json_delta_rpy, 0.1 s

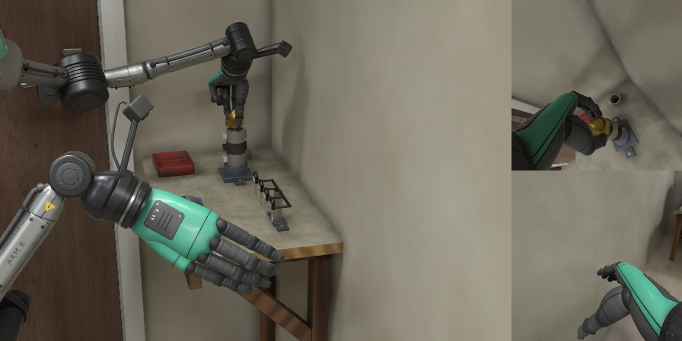R 494 -242 248, 65 50 -57, 58 -81 -5, 96, tips 15 -12 123, 21 106 124, 4 106 125, -13 107 122, -28 104 102. L 542 570 143, 1 0 -100, 21 -98 0, 32, tips 15 -23 124, 24 -70 125, 6 -71 125, -10 -42 56, -22 -42 51. Base. Camera 431 -1109 692, 9 92 -37, 100 -9 0

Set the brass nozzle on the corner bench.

{"left": {"grip": 0.18, "thumb": {"thumb_x": 0.5, "thumb_y": -2.3, "thumb_z": -1.0}, "middle": {"middle_x": 0.5, "middle_y": 1.3, "middle_z": 0.1}, "ring": {"ring_x": -0.8, "ring_y": -1.4, "ring_z": -0.3}}}
